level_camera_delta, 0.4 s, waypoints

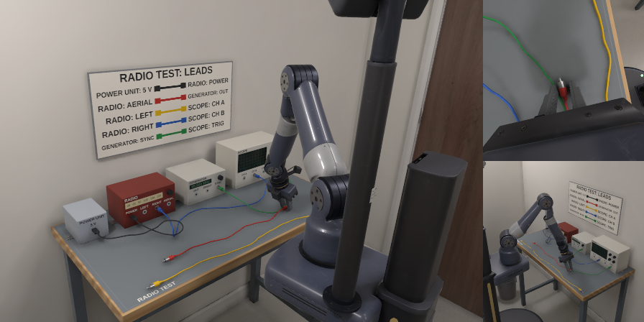R 204 726 1352, 29 91 31, 73 1 -69, 26. Base. Camera 744, 1 37 93, 100 -4 0

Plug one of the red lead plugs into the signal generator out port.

R500501500500499500481 B500500500
